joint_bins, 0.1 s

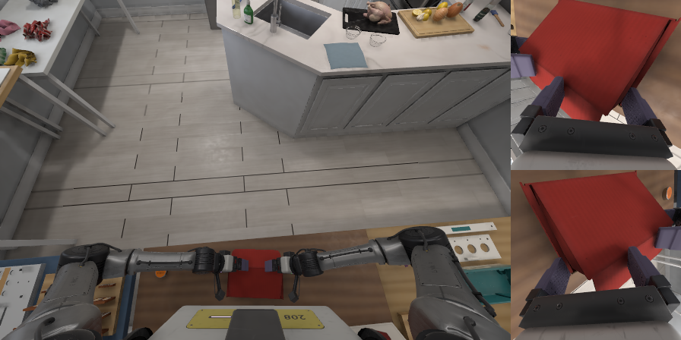R joints 33 44 -116 116 21 -27 -77, 95 -92 141, -19 59 -78, 15 81 57, 94. L joints 21 45 -100 116 34 -34 -97, 99 80 140, -20 -59 -78, -14 81 -57, 94. Torso joints 632. Base. Head 0 69. Camera 216 0 956, 36 0 -93, 0 -100 0

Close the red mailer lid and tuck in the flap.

128 128 128 128 128 128 128 255 126 132 130 135 123 125 131 255 128 128 128 128 128 128
